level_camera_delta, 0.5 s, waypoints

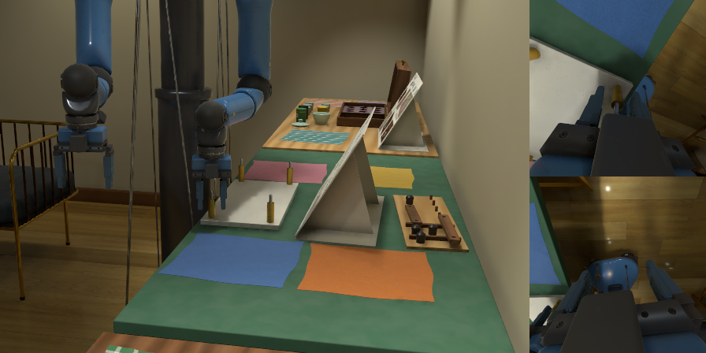R -392 385 1374, 0 100 0, -100 0 0, 94. L -126 485 1545, 0 100 0, -100 0 -9, 46. Base. Camera 1338, 0 26 97, 100 -2 0

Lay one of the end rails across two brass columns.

R500497500 L500469500 B500500500
